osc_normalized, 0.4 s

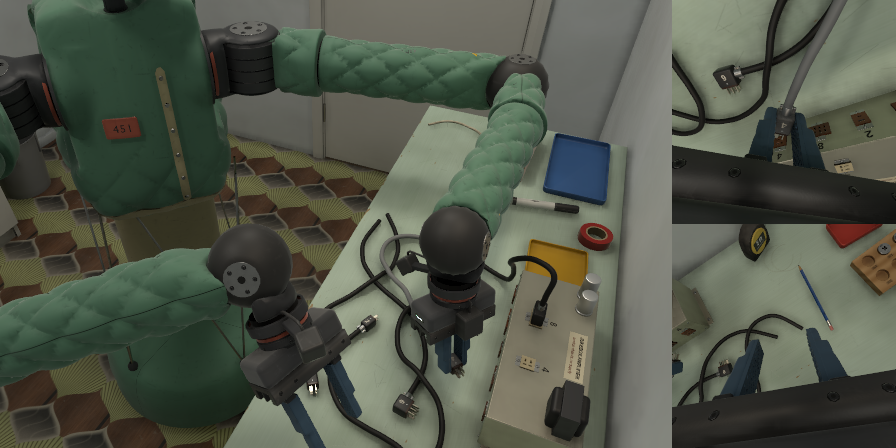R 882 115 176, 54 24 -81, 41 -91 0, 49. L 801 335 75, 21 2 -98, -11 99 0, 18. Camera 1188 -7 771, -69 28 -66, 37 93 1

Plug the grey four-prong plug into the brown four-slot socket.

[0.000, -0.001, 0.000, 0.000, 0.000, 0.000, 0.11, 0.096, -0.050, -0.032, 0.004, -0.005, 0.446, 1.00]
